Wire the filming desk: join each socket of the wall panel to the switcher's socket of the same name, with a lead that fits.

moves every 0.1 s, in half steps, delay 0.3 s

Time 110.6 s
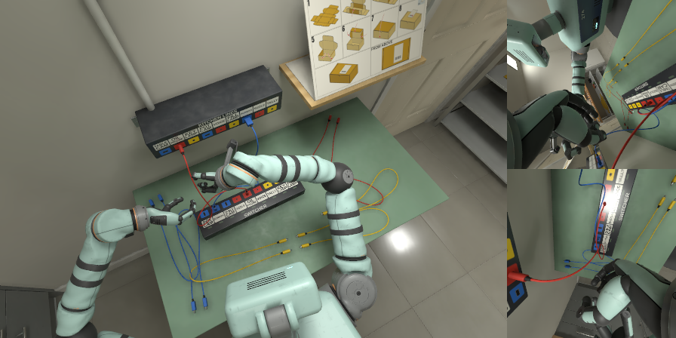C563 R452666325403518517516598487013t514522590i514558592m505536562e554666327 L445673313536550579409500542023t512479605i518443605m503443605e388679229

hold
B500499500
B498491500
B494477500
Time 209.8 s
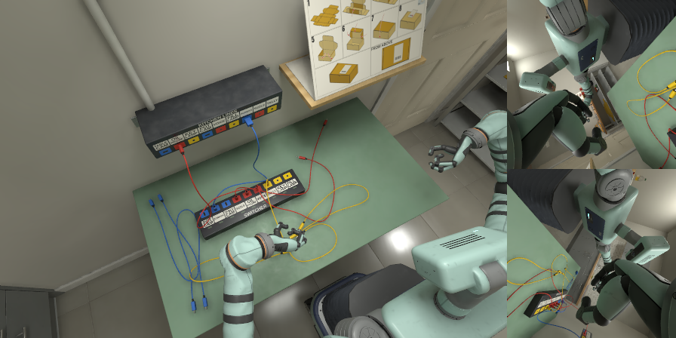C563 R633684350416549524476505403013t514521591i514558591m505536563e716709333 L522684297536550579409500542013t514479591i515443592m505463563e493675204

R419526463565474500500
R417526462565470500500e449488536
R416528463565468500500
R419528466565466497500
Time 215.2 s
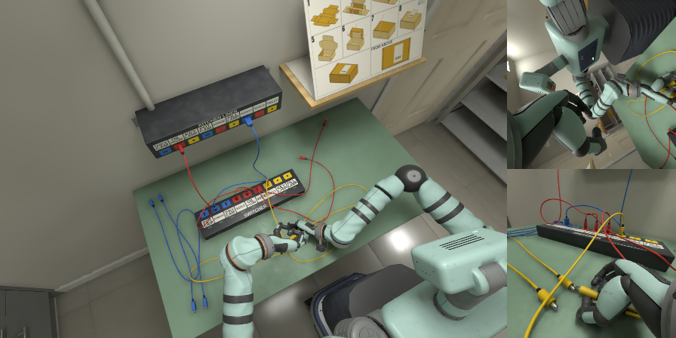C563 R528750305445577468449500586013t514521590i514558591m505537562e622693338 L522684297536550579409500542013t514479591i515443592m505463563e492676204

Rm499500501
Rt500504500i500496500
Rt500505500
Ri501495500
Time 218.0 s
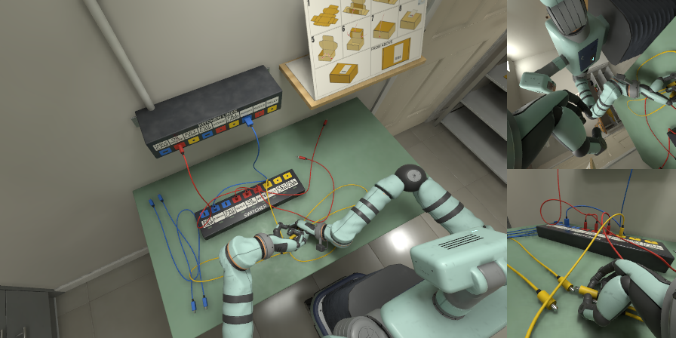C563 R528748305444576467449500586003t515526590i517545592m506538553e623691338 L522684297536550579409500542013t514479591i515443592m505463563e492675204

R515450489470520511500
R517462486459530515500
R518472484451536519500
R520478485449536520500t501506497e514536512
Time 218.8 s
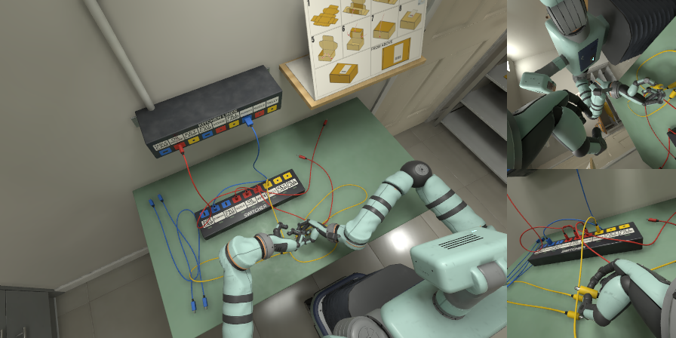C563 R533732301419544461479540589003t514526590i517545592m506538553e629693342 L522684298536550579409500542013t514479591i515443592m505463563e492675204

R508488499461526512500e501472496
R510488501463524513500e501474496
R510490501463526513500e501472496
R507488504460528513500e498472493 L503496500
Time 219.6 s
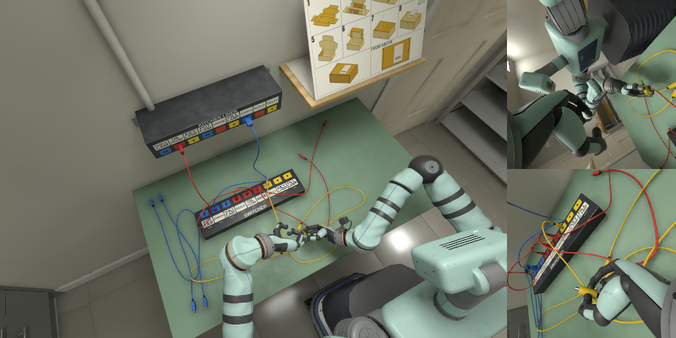C563 R536726302401507485497584554003t514526590i517545592m506538553e629679340 L522684297536550579409500542013t514479591i515443592m505463563e492675204

R503488521441538518500t502511494i502487491e504476493
R501488524441538518500t502513493i503486490e509504508
R498490527442536519500t502515492i503484488e510520513
R496492530442536519500t502513493i503486490e513538522
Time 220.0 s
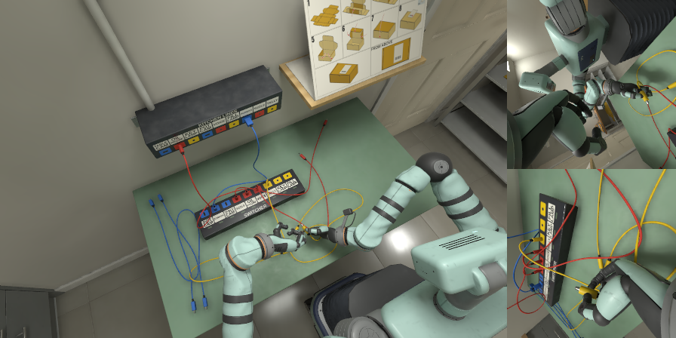C563 R536724306401493512495599514003t515526590i516545592m506538553e629671337 L522684297536550579409500542013t514479591i515443592m505463563e492675204

R496488533442536519500t502508496i502490494m500500499e518548525
R493490536441536518500t501505497i501492495e519556527
R491490539441534518500t500509496i502489494e518560523
R490492543442534519500e513564519
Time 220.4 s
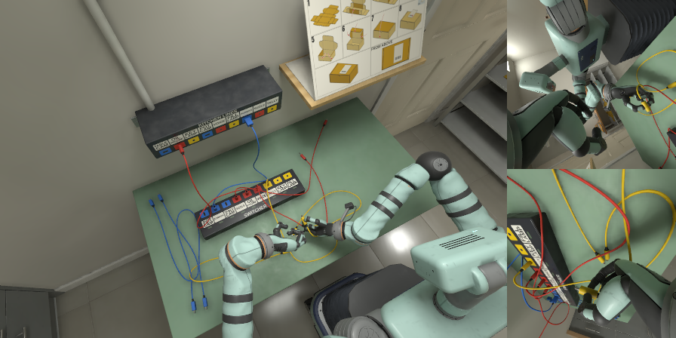C563 R535722314410493543479594473003t515526590i516545592m506538553e632678341 L522684298536550579409500542013t514479591i515443592m505463563e492675204

R486492548442534519500m500500501e513562516 L503500503
R483492551441534521500t501511495i502488493e509560511 L502508510
R482490553441534521500t501510496e508556506 L500518518
R481492557442532519500t501512494i502486491e503556503 L499536536
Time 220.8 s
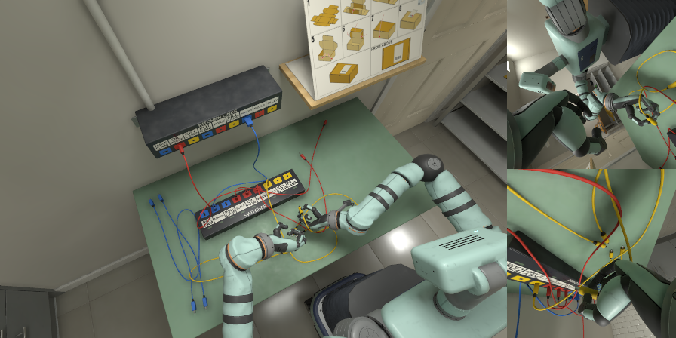C563 R532721325425507566456569443003t514526590i516545592m506538552e635690345 L522684298536550579409500542013t514479591i515443592m505463563e492675204

R478494560441532521500t502514493i503485490e498556499 L499552551
R476496566442532522500t502516491i503483488e494552495 L496566564
R473496566446530520500t503518490i504482486e488546490 L496570567
R469502568453526518500t503520488i505480484e479538485 L497564560
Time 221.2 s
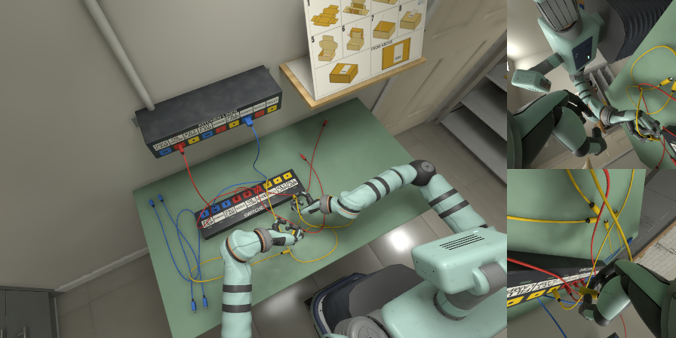C563 R527721339441532575432531433003t514526591i516545592m506538553e636702346 L521693306536550579409500542013t514479591i515443592m505463563e490677211

R469510565464518514500 L496552549
R470518558479510509500 L499534533
R474522546492506504500t503521488 L502518520
R484518528 L502506507
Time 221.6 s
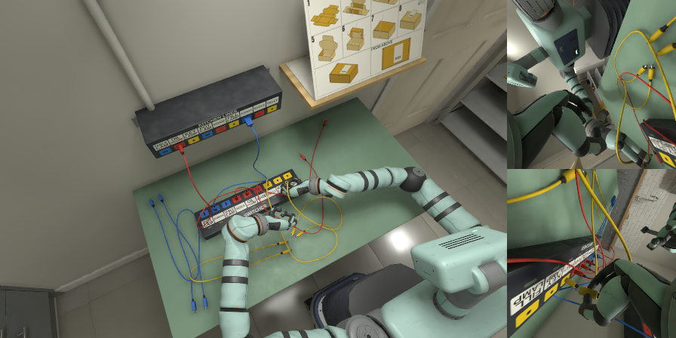C563 R520723354450552570418498443003t514526591i516545593m506538553e632710343 L519708319537550578409500542013t514479591i515443592m505463563e487681224

R493512512
R499504502t503519490i505481486
R503498500502500501500t502514493i503485490m500500499
Rt502511495i503488492 L503496500
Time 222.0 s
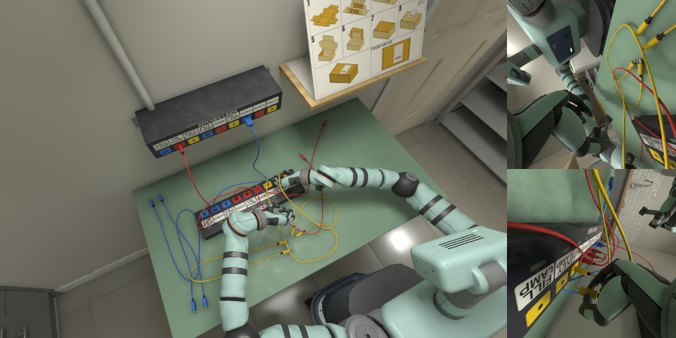C563 R515728362452554569416495445002t514526591i516545593m506538553e628712340 L519711322536550579409500542013t514479591i515443592m505463563e487682227

hold
hold
hold
R502494494 L504496498
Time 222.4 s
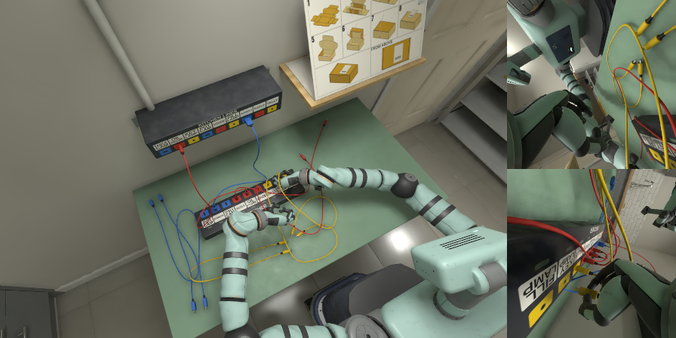C563 R515729362451554569416494445003t514526591i516545593m506538552e628713340 L519710322536550579409500542013t514479591i515443592m505463563e487682227

hold
hold
R503500497496500499500
R503506497491498495500
R501512498485498493500
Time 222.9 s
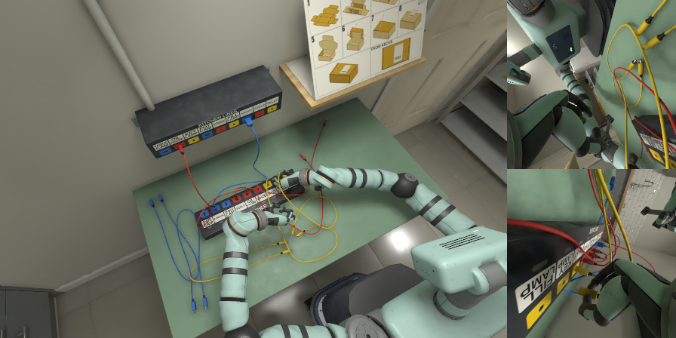C563 R515728361451554569416495445003t514526591i516545593m506538552e628712340 L519710322536550579409500542013t514479591i515443592m505463563e487682227

R501516498482500490500
R503516497488500493500
R503512497494500498500
R503508497
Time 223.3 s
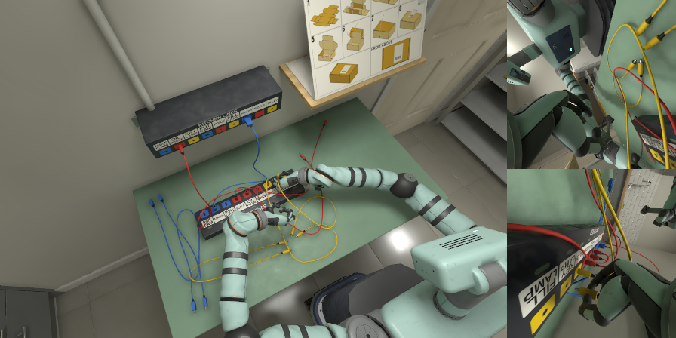C563 R515731361453561564417493445003t514526591i516545593m506538552e626711339 L519710322536550579409500542013t514479591i515443592m505463563e487682227

R504504498
Rt502513494i503487492m500500501 L503496500
Rt502515492i503486490
Rt503517491i504484488
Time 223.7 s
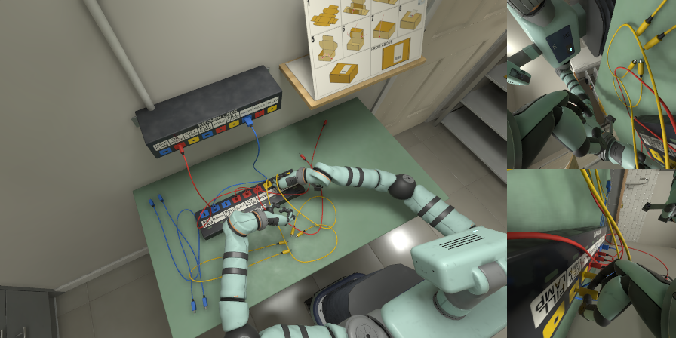C563 R515734361455565561417493445003t514526591i516544593m506538552e626712339 L519710322536550579409500542013t514479591i515443592m505463563e487682227

Rt504519490i504483487
R504500498t504523486i505479482
R504504498t505527481i506476477
R504510501
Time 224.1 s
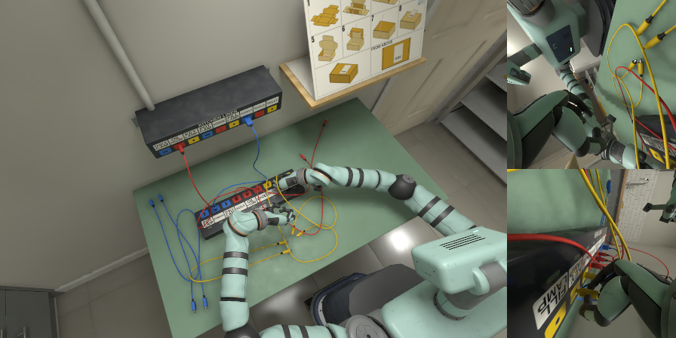C563 R515734361455565561417493445003t513526591i516545593m506538553e626712338 L519710322536550579409500542013t514479591i515443592m505463563e487682227

R504512501t506528481
R503514500498500499500i507475476
R503518500
R503520503
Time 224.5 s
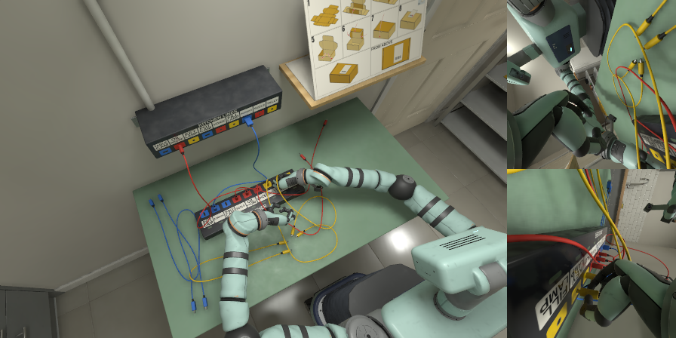C563 R515735361455565561417493445002t512527591i516545593m506538553e626713338 L519710322536550579409500542013t514479591i515443592m505463563e487682227

hold
hold
R503508503
R503502503
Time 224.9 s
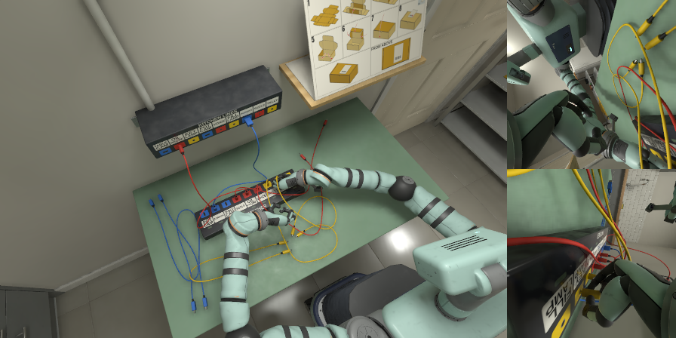C563 R515736361455565561417493445001t509528590i515545593m506538553e625714338 L520710322536550579409500542013t514479591i515443592m505463563e487682227

R504500501
hold
hold
R504506501
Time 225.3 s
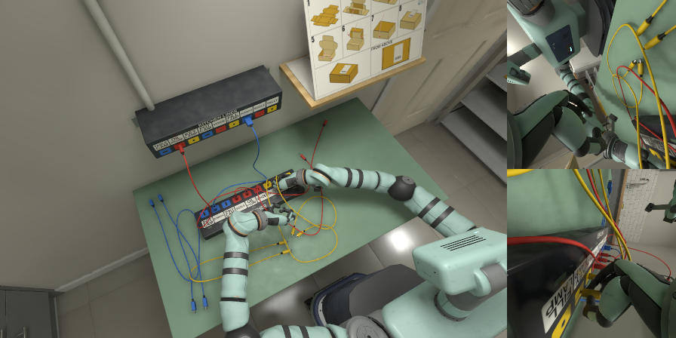C563 R515736361455566560417493445001t509528590i515545593m506538553e625713338 L519710322536550579409500542013t514479591i515443592m505463563e487682227

R506510502
R506514502
R504520501
R506524502
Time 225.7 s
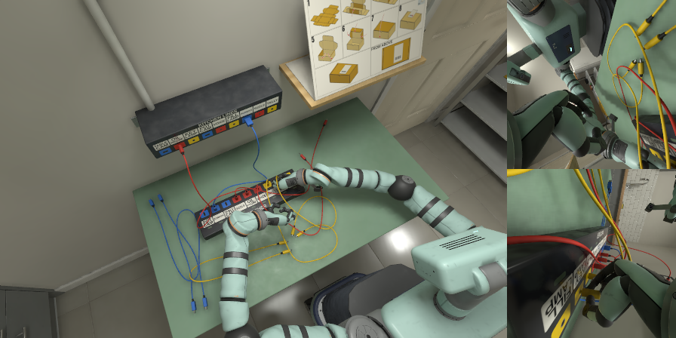C563 R515736361455565560417493445001t509528590i515545593m506538553e626713338 L519710322536550579409500542013t514479591i515443592m505463563e487682227

R505524504 L502498501
R505522504
R506520502
R506512502
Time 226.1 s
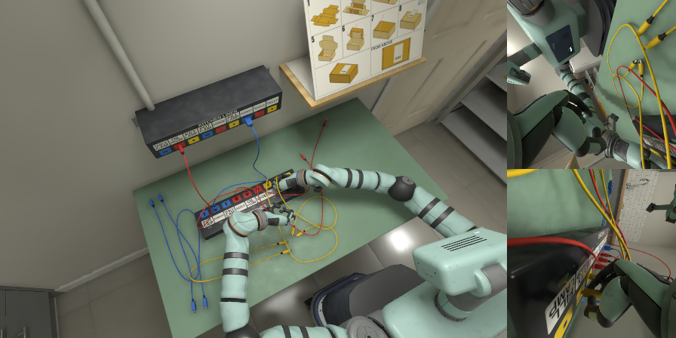C563 R515737361454565561417493445000t507529589i515545593m506538553e625714338 L519710322536550579409500542013t514479591i515443592m505463563e487682227

R505504504
R506502502
R506502502
hold
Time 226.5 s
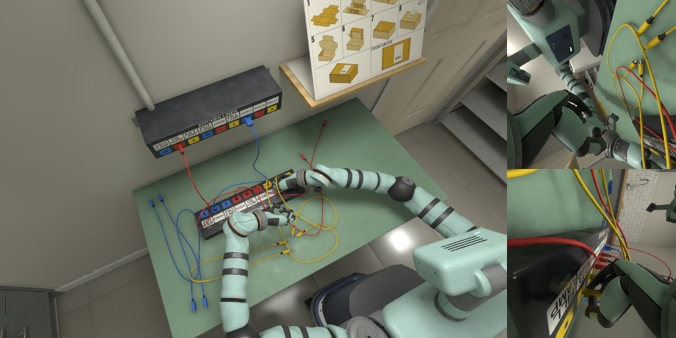C563 R515737361455566560417493445000t506529589i516545593m506538552e625714338 L519710322536550579409500542013t514479591i515443592m505463563e487682227

hold
R504496498500500500500
hold
hold
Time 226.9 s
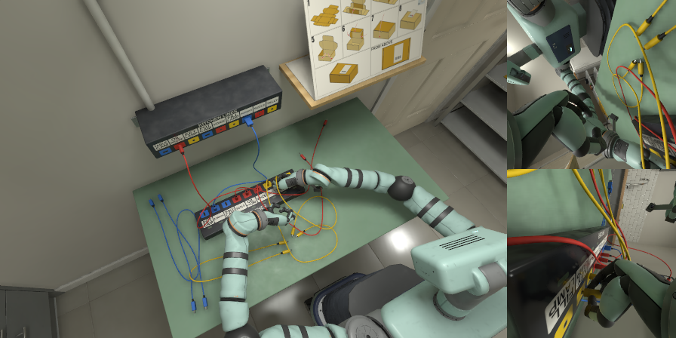C563 R515737361455566560417493445000t507529590i516545593m506538553e626714338 L519710322536550579409500542013t514479591i515443592m505463563e487682227

hold
R504496498500500500500
hold
hold
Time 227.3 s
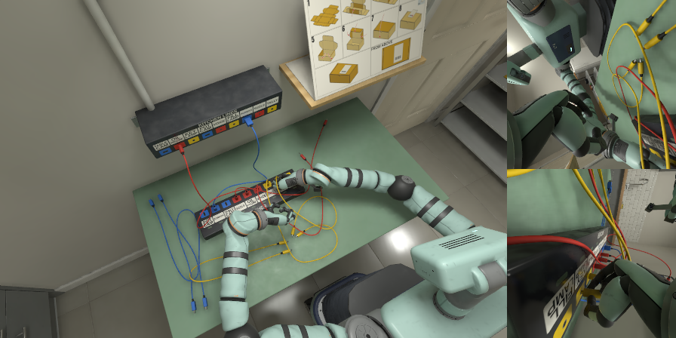C563 R515736361455566560417493445000t508528590i516545593m506538553e626714338 L519710322536550579409500542013t514479591i515443592m505463563e487682227

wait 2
R504500498t510523485i506478479m500500501
R506504500503500500500t508512495i503490491m500499504
R507506501t506499500i499506498m499501506
Rt506494501i499511499m499499508
Rt507494501i499511499m499499508
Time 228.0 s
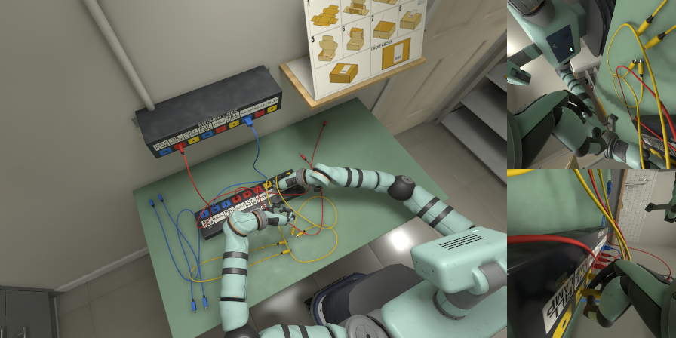C563 R515736361454566560417493445000t508528590i516545593m506538553e626714338 L519710322536550579409500542013t514479591i515443592m505463563e487682227

Rt504494501i499509500
Rt501498500i499503500m500500504
Rm500501504
Rt499501499i500499500
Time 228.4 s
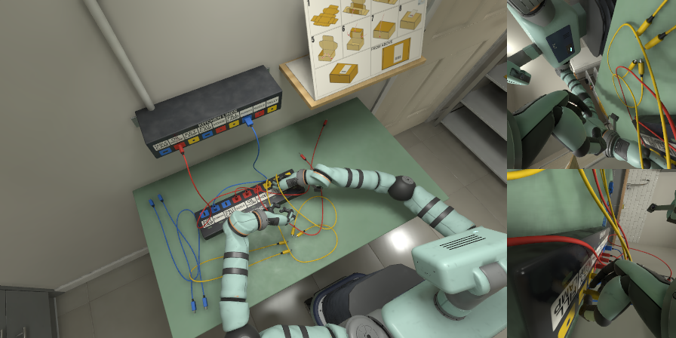C563 R515738361455565561417493445010t515523591i515555591m505536561e626714338 L519710322536550579409500542013t514479591i515443592m505463563e487682227

hold
Ri500499500
Rm500500501
Rm501500500
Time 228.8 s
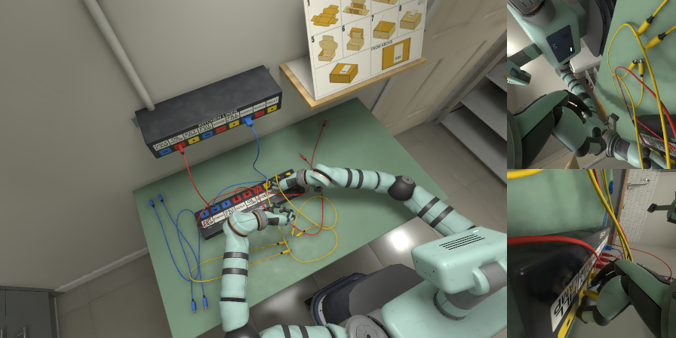C563 R515737361455565561417493445012t515522591i514557591m505537564e626714338 L519710322536550579409500542013t514479591i515443592m505463563e487682227

hold
R503490500m500500499
R503480500
R504472501m500500499
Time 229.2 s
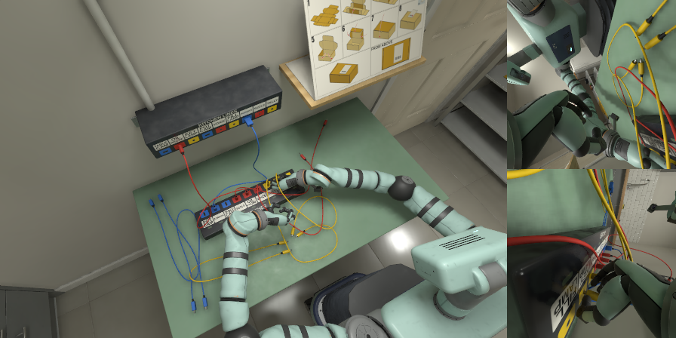C563 R515737361455565561417493445011t515523590i514556591m506537564e626714338 L519710322536550579409500542013t514479591i515443592m505463563e487682227

R504466501
R504470501m500500499
R504478501
R504484498
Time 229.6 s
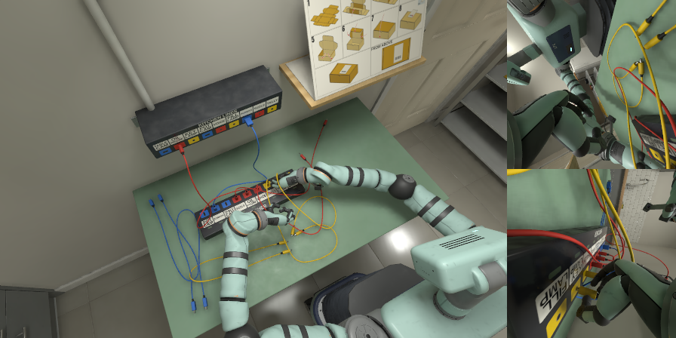C563 R515732362455565561417493445011t515523590i514556591m506537563e626711339 L519710322536550579409500542013t514479591i515443592m505463563e487682227

hold
hold
hold
hold
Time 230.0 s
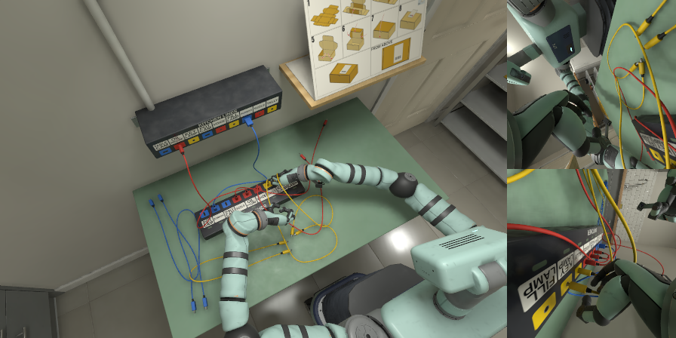C563 R516730362455565561417493445011t515523590i514556591m505537562e626710339 L519710322536550579409500542013t514479591i515443592m505463563e487682227

Rt500505500i501495500
hold
hold
Ri500495500
Ri500495500
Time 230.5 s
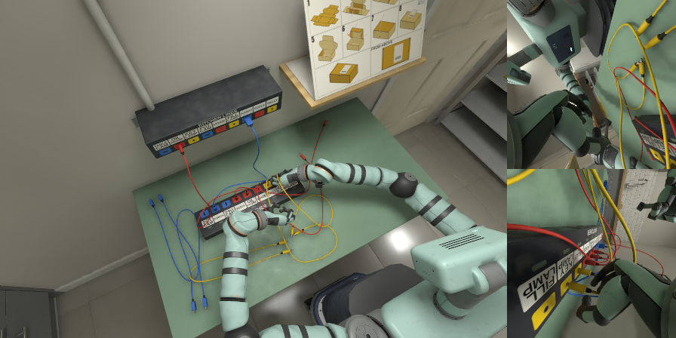C563 R516730362455565561417493445009t515524590i515554592m505537562e626710339 L519710322536550579409500542013t514479591i515443592m505463563e487682227

Rt500501500i500495500
Rt500502500i501495500
Rt500503500i500499500
Rt500504500i500501500
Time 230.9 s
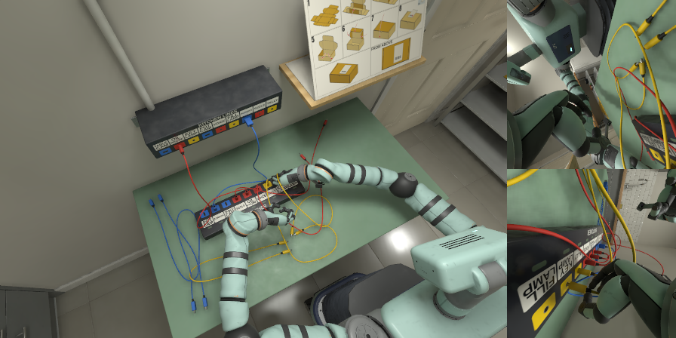C563 R516730362455565561417493445002t515528590i515549592m505537562e626710339 L519710322536550579409500542013t514479591i515443592m505463563e487682227

Rt500504500
Rt500504500
Rt500504500
Rt500499500i500499500
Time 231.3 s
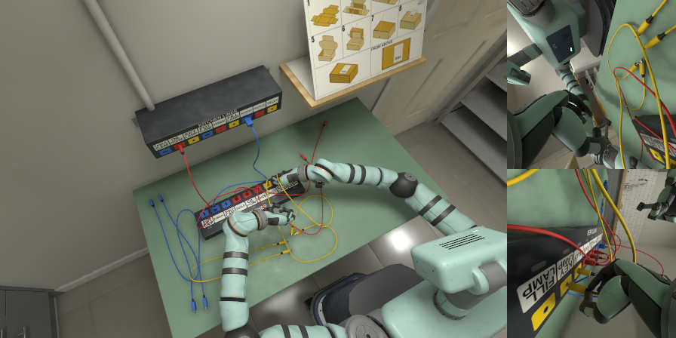C563 R516730362455565561417493445000t515531590i515548592m505537562e626710339 L519710322536550579409500542013t514479591i515443592m505463563e487682227

Rt501503498i501494498m500500499
Rt501504497i501493497m500500498
Rt501503498i501495498
Rt501505497i501495497m500500498
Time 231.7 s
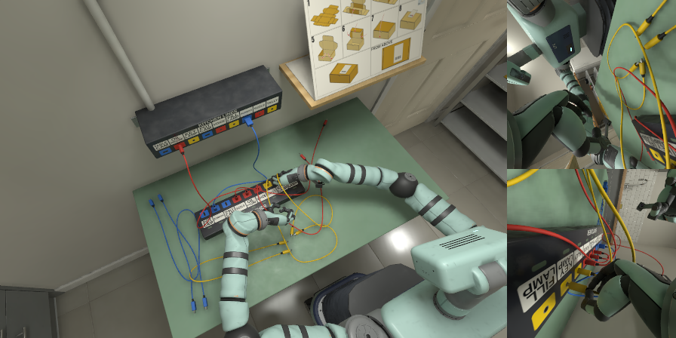C563 R516730362455565561417493445000t515533591i515548592m505537562e626710339 L519710322536550579409500542013t514479591i515443592m505463563e487682227

hold
Rt501506497i501494497
hold
Rt501507496i501493496m500500499
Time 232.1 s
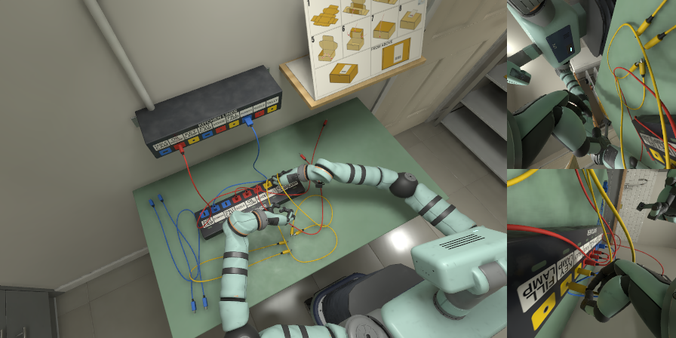C563 R516730362455565561417493445000t515532590i515547592m505537559e626710339 L519710322536550579409500542013t514479591i515443592m505463563e487682227

hold
Rt501509495i502492495m500500499
hold
Rt501510495i502491494m500500499
hold
R503500500t501511494i499490494m500500499
R503504503
R503504503t502509495i498493497m500500499
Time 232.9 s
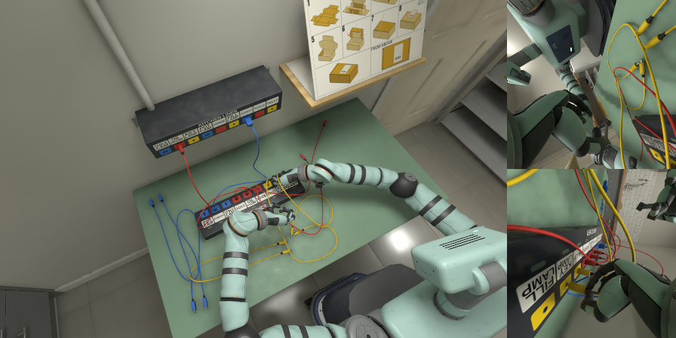C563 R516729362455565561417493445000t514533590i519546591m505537558e626710339 L519710322536550579409500542013t514479591i515443592m505463563e487682227

R503506500i499492496m500500499
R502508501t503510494
R503506503t504511494i501490494m500500499
R503504500t505512493i502489493
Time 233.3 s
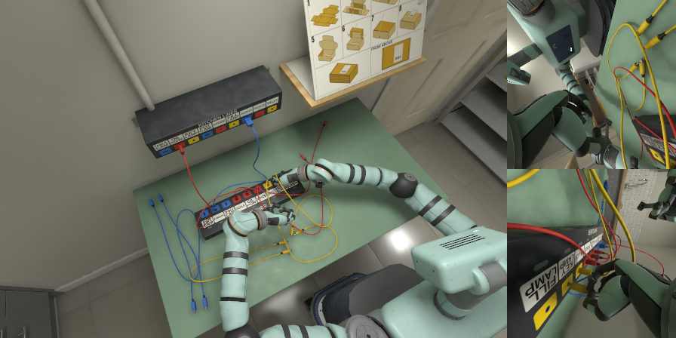C563 R516731362455565560417493445000t513536589i518543590m505537557e626711339 L519710322536550579409500542013t514479591i515443592m505463563e487682227

R504502498t505513492i503488492
R504500495t505514491i503487491
hold
Rt505515490i503486490
